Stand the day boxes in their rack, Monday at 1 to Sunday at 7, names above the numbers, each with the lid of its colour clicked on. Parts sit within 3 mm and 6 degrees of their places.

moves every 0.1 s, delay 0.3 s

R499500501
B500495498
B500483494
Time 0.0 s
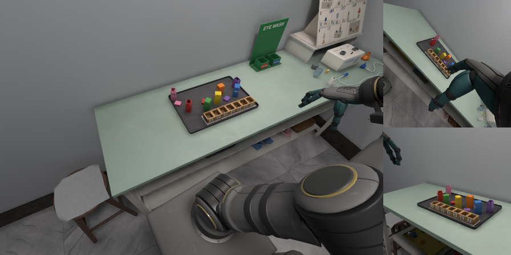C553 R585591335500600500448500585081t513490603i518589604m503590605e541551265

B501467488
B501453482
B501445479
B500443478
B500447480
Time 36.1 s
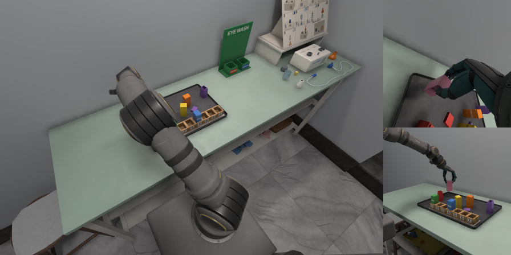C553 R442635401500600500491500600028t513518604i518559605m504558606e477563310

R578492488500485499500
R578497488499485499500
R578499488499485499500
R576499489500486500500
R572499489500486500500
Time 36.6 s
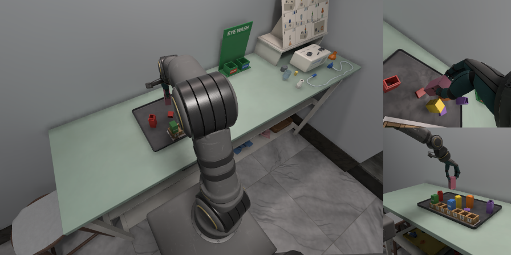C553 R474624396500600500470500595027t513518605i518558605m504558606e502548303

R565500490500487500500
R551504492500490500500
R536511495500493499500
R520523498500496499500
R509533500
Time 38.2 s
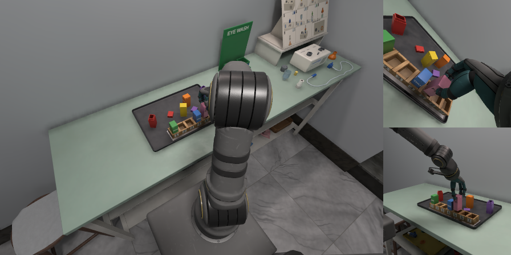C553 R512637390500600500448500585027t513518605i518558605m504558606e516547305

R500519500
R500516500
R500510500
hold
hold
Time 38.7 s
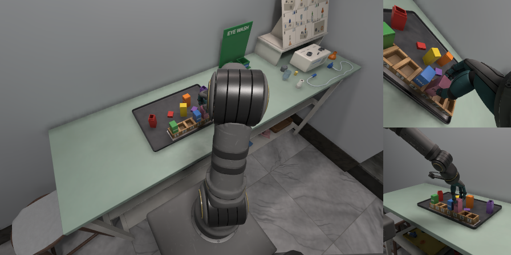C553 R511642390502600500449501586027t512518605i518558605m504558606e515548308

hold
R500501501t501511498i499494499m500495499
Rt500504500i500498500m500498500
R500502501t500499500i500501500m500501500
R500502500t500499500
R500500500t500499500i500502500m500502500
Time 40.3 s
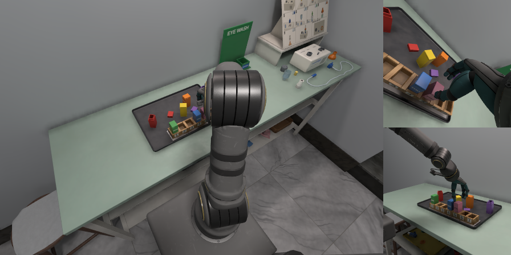C553 R509639393502600499465501594042t513512605i518566605m504567606e514548306

R479498527501545500500
R478496528502547499500t500501500
R476496528502548499500
R476497526502546499500
R478499525502544499500
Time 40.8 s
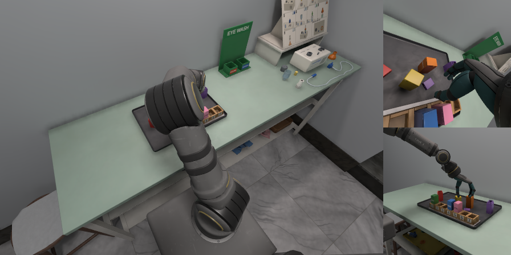C553 R501640403500600497526503596042t513511605i518566605m504566605e490554309

R483502519501536499500
R489504514501526499500
R494503508501515500500
hold
hold
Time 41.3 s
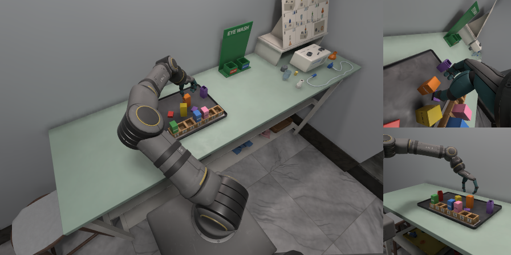C553 R492639413500600499578500562042t513512605i518566605m504566605e468580316

R500500500
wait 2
R501506500
R501515501499500500500
R501520501
R501520501
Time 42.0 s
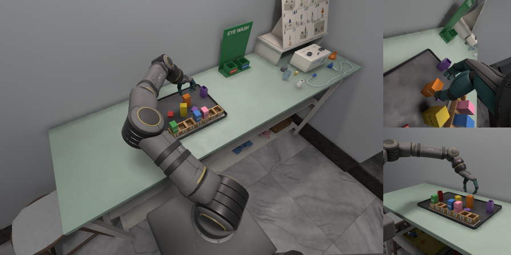C553 R491640415500600500583500555042t513512605i518566605m504566605e468585320

R501514500
hold
hold
hold
R500501500t500501500i500499500m500499500
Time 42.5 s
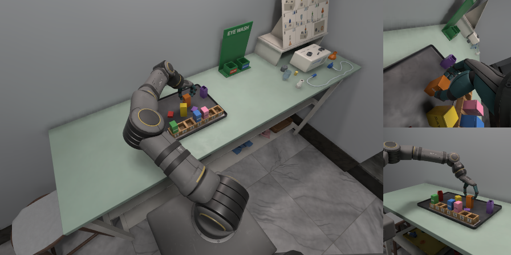C553 R491647415500600499583500555042t513512605i518566605m504566605e467587321

Rt500505500i500495500m500494500
Rm500493500
Rt500505500i500495500m500495500
Rt500505500i500494500m500495500
R501498500t500505500
R501490500500496502500t500503499i500498500m500499500
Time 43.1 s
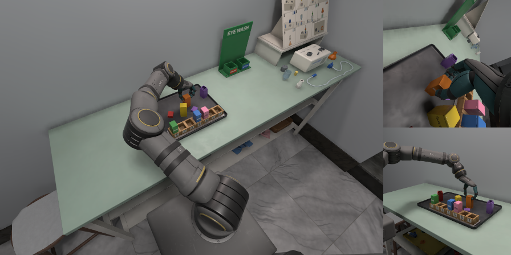C553 R491648415500600499583500555033t513516605i518562606m504561605e467588321

R500478499499490505500t500508498i500496499m500499499
R500459497499479509500t501514497i500493498m500497499
R500445494500469512500t501514497i500492498e525441480
R502446488501461513500t501515497i499490498m500494499
R502458482503457511500
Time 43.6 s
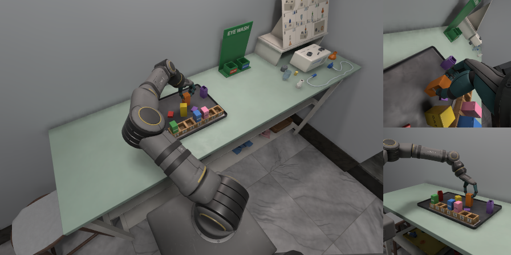C553 R491644415497600499579503561029t513518605i518559606m504560605e468585320

R504476475505455508500m500494498
R504489468507454505500
R505496461507453501500
R505498455508453497500
R506498450508454493500t501513497i500492498m500496499
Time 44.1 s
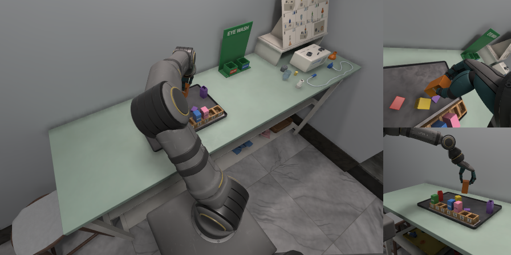C553 R491626408483598496531510594027t513519605i517559606m503559605e483559310

R506499447508456490500
R506500452506463489500
R505504462504472490500
R503516477501483493500
R502528489
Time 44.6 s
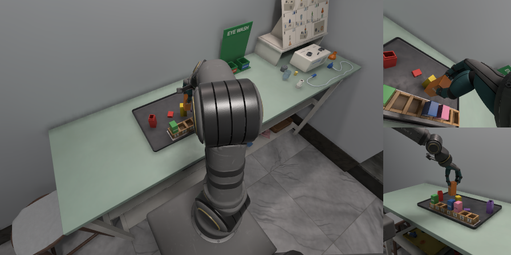C553 R493626388492600499466499594028t513519605i517559606m503559605e509545296

R501531497
R501527500
R500516500
R500508501
hold
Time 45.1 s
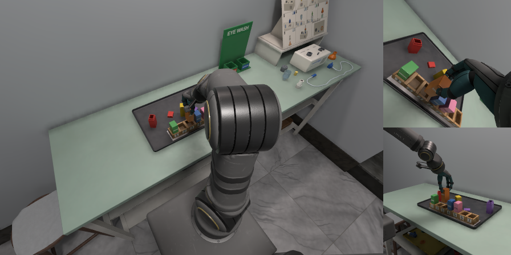C553 R495634380500600500448500585028t513519605i517559606m503559605e514544293

hold
hold
R500503500501498500500
R500508500501497501500
R500514500501497501500
R500519501
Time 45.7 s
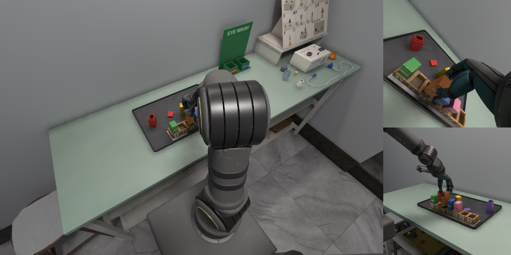C553 R494637380500600500448500585028t513519605i517559606m503559605e511545295

R500519501
R501517501
hold
hold
R500501500
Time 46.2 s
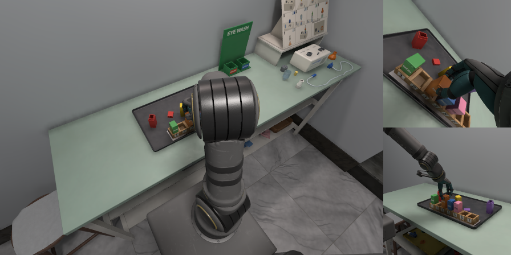C553 R495643380500600501445499584028t513519605i517559606m503559605e509546299

hold
hold
R500501501t500510498i500494499m500496499
Rt500503500i500498500m500499500
R500502501t500499500i500501500m500501500
